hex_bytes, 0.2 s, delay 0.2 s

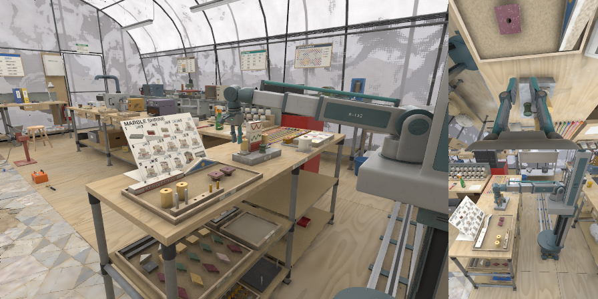R 62 274 1155, 10 99 9, -72 0 69, 24. Base. Camera 1294, 0 27 96, 100 0 0

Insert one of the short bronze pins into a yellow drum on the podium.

A1B70280F8068597DCC0E800800800
